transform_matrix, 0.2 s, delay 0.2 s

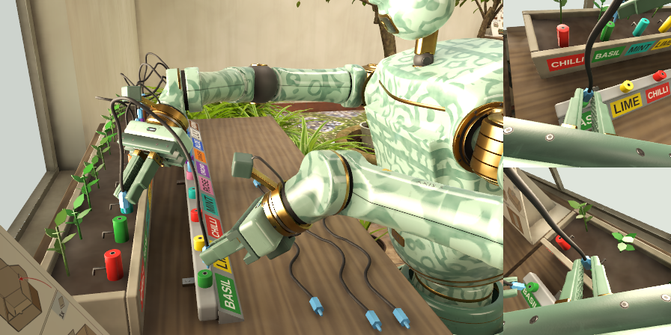R 727 146 140, 48 60 -64, 77 -63 -2, 13. L 606 259 91, 67 -38 -64, -50 -86 -1, 13. Base. Camera 651 795 437, -17 -91 -37, -98 18 1
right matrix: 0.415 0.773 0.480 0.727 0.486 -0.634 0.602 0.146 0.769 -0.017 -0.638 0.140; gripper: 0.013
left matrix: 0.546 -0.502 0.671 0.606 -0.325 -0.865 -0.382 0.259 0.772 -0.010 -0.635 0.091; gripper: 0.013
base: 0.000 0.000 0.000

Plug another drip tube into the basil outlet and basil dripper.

right matrix: 0.415 0.773 0.479 0.738 0.486 -0.634 0.602 0.144 0.769 -0.016 -0.639 0.133; gripper: 0.000
left matrix: 0.541 -0.502 0.675 0.611 -0.317 -0.865 -0.389 0.258 0.779 -0.004 -0.627 0.085; gripper: 0.000
